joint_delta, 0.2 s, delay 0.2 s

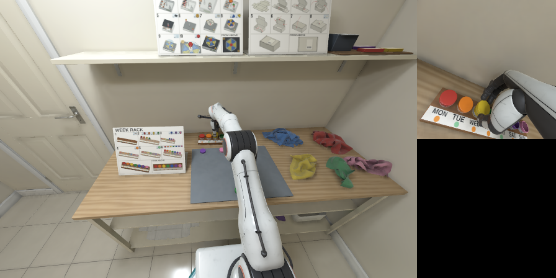R joints -3 54 53 -29 45 16, 908 18 83, 0 -1 -100, 97 -26 0, 36, tips 20 36 177, 34 94 178, 8 95 178, -14 60 79, -31 59 72. Torso joints 458. Base. Camera 29 149 736, 77 -7 -63, -9 -100 0

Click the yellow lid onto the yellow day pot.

R500504506499488509485t501506499i499497499m500496499r500500500l501500500
